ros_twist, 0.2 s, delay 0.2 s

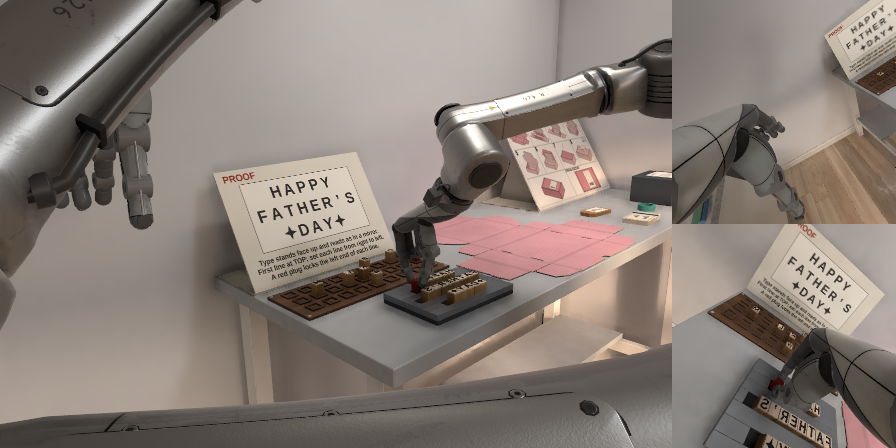R 682 -170 45, -2 0 -100, 100 -10 -2, 3, tips 16 37 134, 17 63 135, 7 48 69, -11 46 61. L 585 336 280, 0 0 -100, -100 0 0, 104, tips 9 10 133, 25 -112 135, 6 -113 135, -11 -113 131. Base. Camera 142 495 364, 72 -65 -25, -68 -73 -5

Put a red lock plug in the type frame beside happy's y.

right_twist: {linear: {x: -0.002, y: 0.001, z: -0.020}, angular: {x: 0.00, y: 0.00, z: 0.00}}
right_gripper: {position: 0.000}
right_thumb: {thumb_x: 0.001, thumb_y: 0.015, thumb_z: -0.005}
right_index: {index_x: 0.004, index_y: -0.017, index_z: -0.006}
right_middle: {middle_x: 0.000, middle_y: 0.000, middle_z: 0.000}
right_ring: {ring_x: 0.000, ring_y: 0.000, ring_z: 0.000}
left_twist: {linear: {x: 0.000, y: 0.000, z: 0.000}, angular: {x: 0.00, y: 0.00, z: 0.00}}
left_gripper: {position: 0.104}
left_thumb: {thumb_x: 0.000, thumb_y: 0.000, thumb_z: 0.000}
left_index: {index_x: 0.000, index_y: 0.000, index_z: 0.000}
left_middle: {middle_x: 0.000, middle_y: 0.000, middle_z: 0.000}
left_ring: {ring_x: 0.000, ring_y: 0.000, ring_z: 0.000}
cmd_vel: {linear: {x: 0.000, y: 0.000}, angular: {z: 0.00}}
